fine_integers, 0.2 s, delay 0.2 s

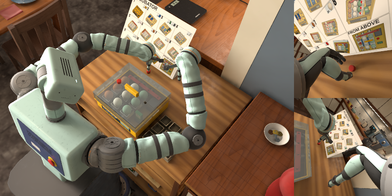R 563 -203 1100, 0 0 -100, 83 56 0, 81, tips 13 -10 103, 17 89 104, 4 89 105. L 631 16 899, -12 -8 -99, -81 -56 15, 38, tips 13 -14 104, 18 -65 106, 3 -65 105. Base. Camera -103 -539 1999, 43 33 -84, 61 -79 0
56283,-20263,109999,-14666,-27751,52,8060,1288,-1044,10302,1747,8940,10373,367,8917,10538,63130,1591,89872,26649,-14019,-1117,3810,1293,-1401,10439,1796,-6469,10560,294,-6472,10540,0,0,0

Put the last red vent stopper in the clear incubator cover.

56298,-20272,109987,-14669,-27757,68,8060,1282,-1005,10308,1802,8979,10426,354,8886,10547,63158,1473,88119,26620,-14013,-1017,3794,1316,-1408,10440,1792,-6476,10558,298,-6480,10536,-1,-3,0
